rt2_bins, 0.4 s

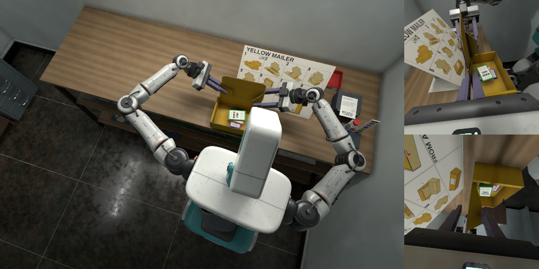R 506 55 957, -10 81 -57, -99 -12 0, 60. L 489 218 957, 10 -81 -58, -99 -12 0, 7. Base. Camera -98 35 2035, 29 17 -94, 40 -91 -4

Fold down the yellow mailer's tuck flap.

0 152 89 164 128 128 128 136 128 128 128 128 128 128 255 128 128 128
